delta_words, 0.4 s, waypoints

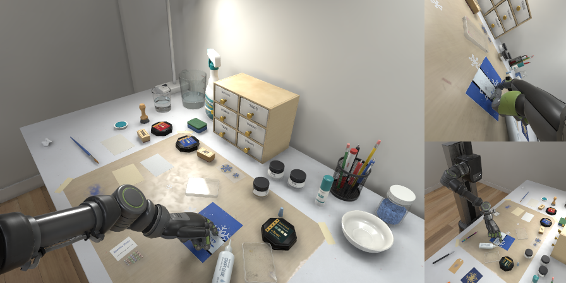R -29 545 343, 27 93 -25, 85 -11 51, 0, tips 33 71 87, 30 104 107, 6 47 62, -12 44 58, -27 42 54. Camera 553, 0 58 81, 100 -1 0

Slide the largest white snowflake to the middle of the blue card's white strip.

R right 14 up 2 away 1 tipaway 0t501500501i500500500m500499500r500500500l500500500
